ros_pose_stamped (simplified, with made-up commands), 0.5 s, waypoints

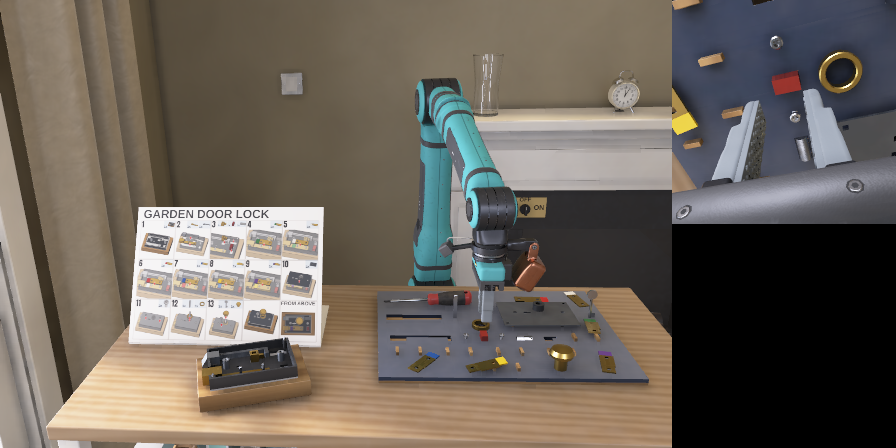R 614 70 78, 0 0 -100, -100 -2 0, 30. Camera 1789 -126 681, -94 -9 -33, -8 100 -3
pose: {position: {x: 0.6140, y: 0.0695, z: 0.0782}, orientation: {x: 0.713, y: -0.701, z: 0.001, w: 0.002}}
gripper: {position: 0.0300}

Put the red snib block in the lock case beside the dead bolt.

pose: {position: {x: 0.6111, y: 0.0700, z: 0.0286}, orientation: {x: 0.715, y: -0.699, z: -0.002, w: 0.000}}
